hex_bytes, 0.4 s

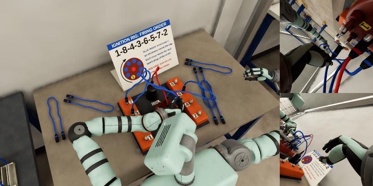R 506 817 644, -86 48 14, -49 -87 3, 22, tips 12 22 104, 20 57 105, 5 57 105. L 160 840 534, 33 3 94, -94 -5 33, 0, tips 13 -30 106, 19 -44 106, 6 -40 107. Base. Camera 1052, -2 83 56, 100 3 0

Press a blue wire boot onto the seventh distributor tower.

800800800800800800B9A8008008008008008008008008008127F97F98007F3804FFF800800800800800800800800800800800800
